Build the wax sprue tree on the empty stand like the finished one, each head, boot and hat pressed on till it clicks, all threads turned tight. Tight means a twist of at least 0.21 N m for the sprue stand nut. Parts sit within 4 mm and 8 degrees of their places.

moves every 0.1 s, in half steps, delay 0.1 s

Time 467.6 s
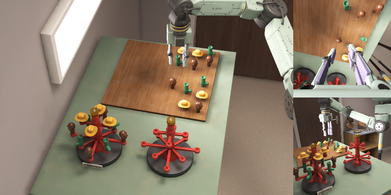C545 R524790591500600499600500499036e609755611

R510544600502516500500
R508546598502514500500e528504505
R508550596502514500500e526500503
R509546576502510500500
R506540552
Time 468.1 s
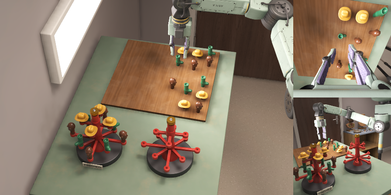C545 R527802617500600500599500485036e616758613

R501524526
R500508508
hold
R500500498500502500500
hold
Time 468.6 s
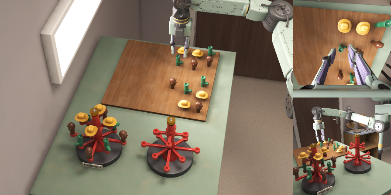C545 R527806622500600500599500484036e616760614

R500498500500500500500
hold
hold
R498518498500506500500
R496534496500510500500
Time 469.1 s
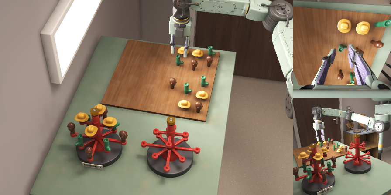C545 R527806622500600500599500483036e616761614

R496538496
R498528498
R500516500
R500506500
hold
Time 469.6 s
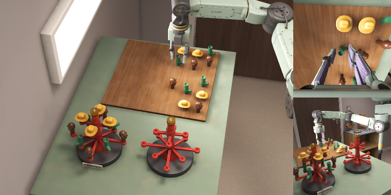C545 R527813621500600500598500479036e616763614

hold
R500500500500500500464
hold
hold
hold
hold
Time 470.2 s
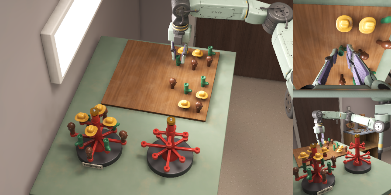C545 R527813621500600500598500479022e616763614

hold
hold
hold
R500486500
R500464500
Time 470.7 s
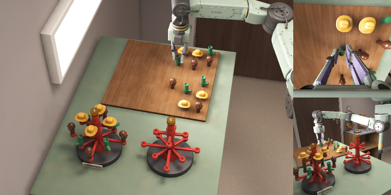C545 R527813621500600500598500479021e616763614

R497448486500492500500
R491446460500476500500
R483454427500454500500
R478460403500432500500
R476470393500418500500
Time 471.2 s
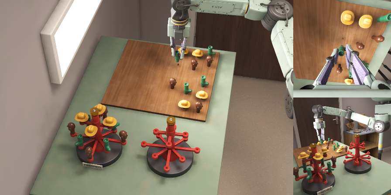C545 R524801610500600501600500503021e612757612

R476476393500412500500e456504492
R478482399500412498500
R478486401498414498500
R478486401498414500500e457484482
R480488401498412500500e457476478
